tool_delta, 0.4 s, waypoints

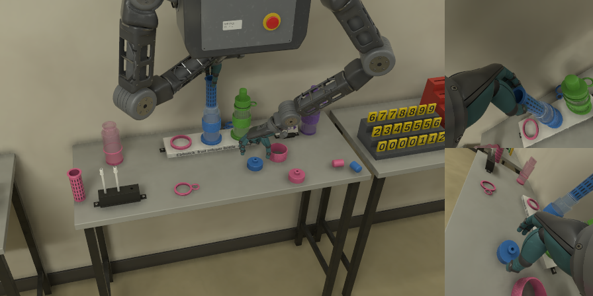R 142 1147 1429, -1 100 1, -96 -2 27, 80, tips 15 -1 124, 24 94 125, 7 94 125, -10 40 66. L -25 915 1572, -6 100 4, 25 5 -97, 35, tips 15 -21 124, 24 -71 126, 6 -72 126, -10 -43 56. Base. Camera 1213, 1 62 79, 100 -1 0

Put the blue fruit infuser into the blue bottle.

R494499485500500500473t500514500i500486500m500487500r500500500 L501501513500500500485t500492499i500504499m500505499r500500500 B500500500
